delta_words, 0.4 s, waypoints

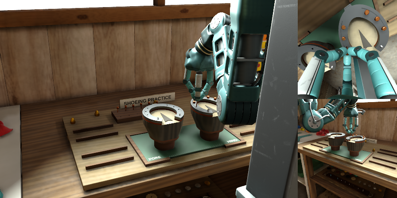R 162 365 920, 0 100 0, 77 0 -63, 3, tips 0 -9 152, 8 5 152, -10 6 152. Base. Camera 1417, 0 38 92, 100 0 0

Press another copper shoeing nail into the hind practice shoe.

R left 1 down 11 near 1 tipaway 0 close 3t500510494i484493490m515492490 B500500500
